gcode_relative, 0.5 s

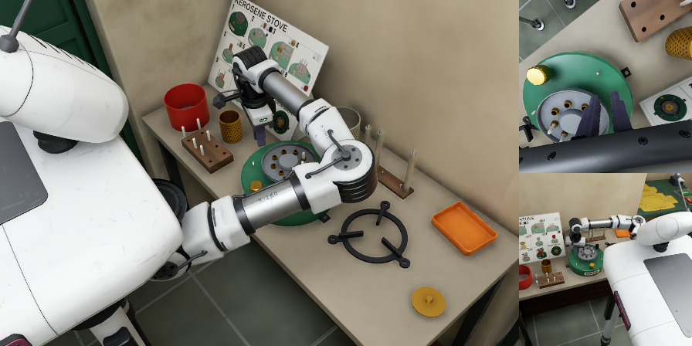R 603 233 937, 1 0 -100, 27 96 0, 17. Base. Camera 152 -546 1773, 34 59 -73, 82 -56 -8

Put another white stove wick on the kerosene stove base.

G91 G1 X-61.5 Y92.1 Z-15.3 A0.0 B0.4 C11.4 S17.1
